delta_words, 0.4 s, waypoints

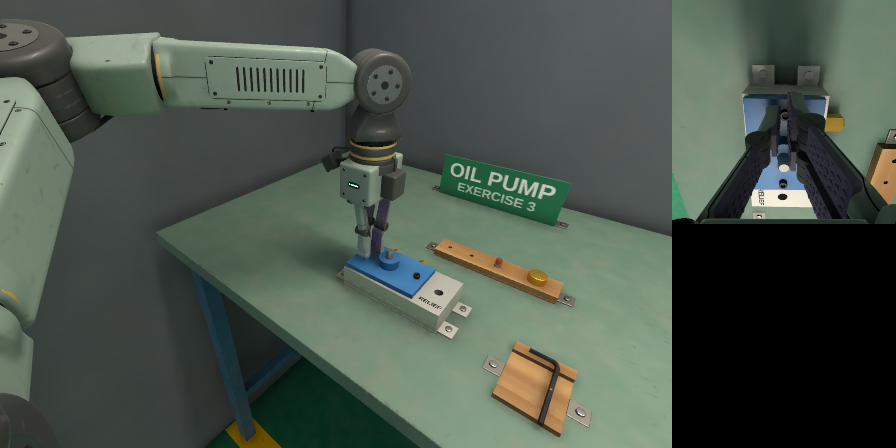R 49 309 440, 0 100 0, 63 0 78, 6. Camera 373, 0 52 85, 100 1 0

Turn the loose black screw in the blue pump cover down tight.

R away 1 cw 47 close 6
